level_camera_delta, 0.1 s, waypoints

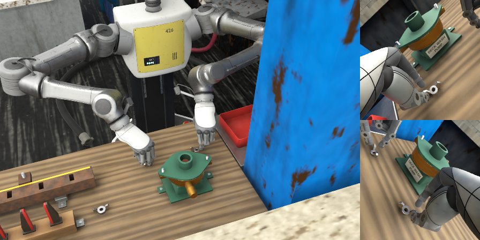R -128 880 796, 6 100 -5, 80 -8 -59, 6, tips 16 33 134, 18 62 135, 7 47 70, -11 45 62. L 58 880 870, 1 100 -8, -10 8 99, 5, tips 16 -33 134, 18 -61 136, 7 -48 69, -11 -46 62. Base. Camera 913, -1 66 75, 100 2 0

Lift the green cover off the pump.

R500470502500500500514t499490500i498513500m500499507r500498507 L500470500500500500514t498510500i498487500m500501507r500502507 B500500500
